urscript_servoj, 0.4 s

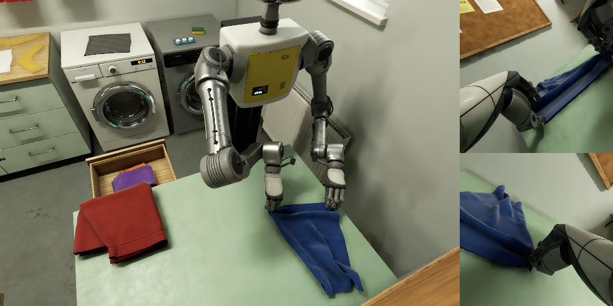R joints 73 32 -123 129 21 -105 157, 469 -114 837, 18 -9 -98, 89 -41 20, 0, tips 18 48 133, 26 53 135, 4 53 136, -11 51 131. L joints -4 27 -35 113 3 -20 17, 540 115 831, 50 -33 -80, -66 44 -60, 32, tips 15 -27 134, 25 -75 136, 7 -75 136, -11 -75 131. Torso joints 782. Base. Camera 849 -520 1748, -59 30 -75, 40 91 5
servoj([1.2658, 0.5503, -2.1538, 2.2514, 0.3627, -1.8405, 2.7422]) # right
rq_move(255) # right
set_thumb([0.018, 0.048, 0.133]) # right
set_index([0.026, 0.053, 0.135]) # right
set_middle([0.004, 0.053, 0.136]) # right
set_ring([-0.011, 0.051, 0.131]) # right
servoj([-0.0625, 0.4730, -0.6111, 1.9739, 0.0594, -0.3539, 0.2965]) # left
rq_move(177) # left
set_thumb([0.015, -0.027, 0.134]) # left
set_index([0.025, -0.075, 0.136]) # left
set_middle([0.007, -0.075, 0.136]) # left
set_ring([-0.011, -0.075, 0.131]) # left
set_torso([0.782])
set_base([0.000, 0.000, 0.0000])

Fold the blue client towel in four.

rq_move(254) # right
set_thumb([0.023, 0.083, 0.112]) # right
set_index([0.018, 0.028, 0.122]) # right
set_middle([0.006, 0.040, 0.128]) # right
servoj([-0.1671, 0.3717, -0.5631, 2.0203, -0.0513, -0.4078, 0.2863]) # left
rq_move(156) # left
set_thumb([0.013, -0.018, 0.135]) # left
set_index([0.025, -0.074, 0.136]) # left
set_middle([0.007, -0.074, 0.135]) # left
set_base([0.000, 0.000, 0.0001])
